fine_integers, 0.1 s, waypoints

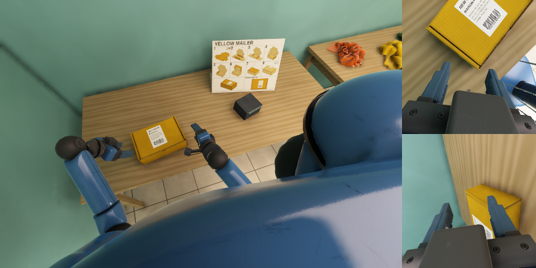R 445 -167 148, 88 2 -47, -47 -1 -88, 60. L 482 157 173, 20 -40 -90, -87 -49 2, 60. Base. Camera 89 -27 831, 43 -20 -88, -42 -91 0
44528,-16720,14762,-15695,15391,-9264,6011,48180,15694,17348,24538,-14272,5618,6025,0,0,0

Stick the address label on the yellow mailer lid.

done
